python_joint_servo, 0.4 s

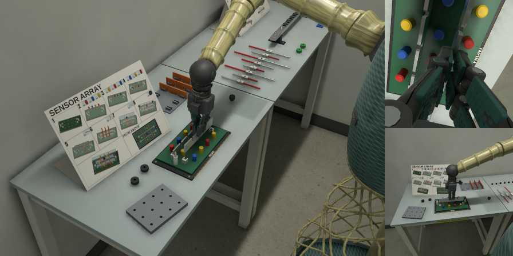R joints 104 38 64 111 94 67 2, 683 -91 103, 2 5 -100, -93 38 0, 5. Torso joints 709. Camera 549 1049 1058, 11 -76 -64, -99 -15 1
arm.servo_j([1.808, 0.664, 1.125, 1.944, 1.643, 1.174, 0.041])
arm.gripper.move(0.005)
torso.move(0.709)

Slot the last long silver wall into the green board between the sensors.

arm.servo_j([1.784, 0.663, 1.108, 1.944, 1.606, 1.138, 0.052])
arm.gripper.move(0.000)
